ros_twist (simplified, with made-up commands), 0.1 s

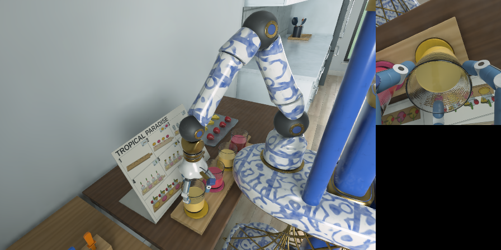R 278 299 119, 0 0 -100, 80 60 0, 75, tips 0 -44 146, 39 23 146, -41 24 146. Base. Camera 2 724 691, 48 -71 -52, -84 -54 -4

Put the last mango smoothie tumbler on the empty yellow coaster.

twist: {linear: {x: -0.009, y: -0.019, z: -0.042}, angular: {x: 0.00, y: 0.00, z: 0.00}}
gripper: {position: 0.060}
thumb: {thumb_x: 0.000, thumb_y: 0.000, thumb_z: 0.000}
index: {index_x: 0.000, index_y: 0.000, index_z: 0.000}
middle: {middle_x: 0.000, middle_y: 0.000, middle_z: 0.000}
cmd_vel: {linear: {x: 0.000, y: 0.000}, angular: {z: 0.00}}
